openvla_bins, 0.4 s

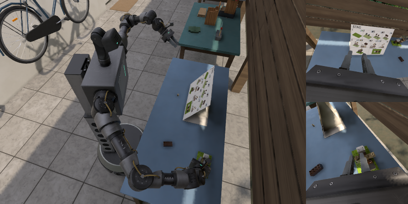R 303 355 1044, 42 -14 90, 85 42 -33, 18. L 184 -454 1351, 71 67 20, -49 69 -54, 30. Base. Camera 1170, 0 -62 -79

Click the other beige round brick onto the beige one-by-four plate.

127 123 125 128 128 128 68 128 128 128 128 128 128 69 128 128 128
